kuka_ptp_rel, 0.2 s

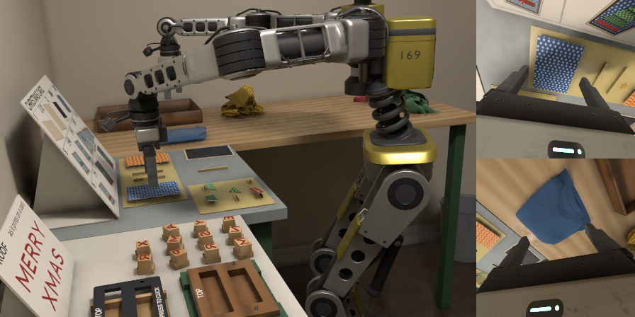R joints 92 15 -89 26 -91 93 -169, 627 -244 148, -1 0 -100, 0 -100 0, 110. L joints 90 45 -105 77 -87 75 -123, 521 286 48, 0 0 -100, 42 -91 0, 100. Torso joints 406. Base. Camera 100 1323 419, 19 -94 -30, -98 -19 -5

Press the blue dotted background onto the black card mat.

L: PTP_REL {A1 -0.08, A2 0.02, A3 -0.01, A4 -0.15, A5 0.00, A6 -0.07, A7 -0.16}
